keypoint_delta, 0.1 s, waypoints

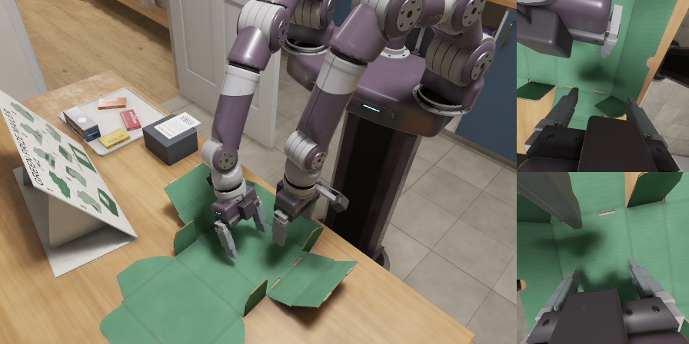R -4 759 588, 26 94 -23, -66 0 -75, 91. L 97 699 579, -2 100 2, 67 0 74, 86. Base. Camera 1617, 2 68 73, 100 -3 0

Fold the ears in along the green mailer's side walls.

R480494502489506516483507510 L486508493488498517482499510 B500500500
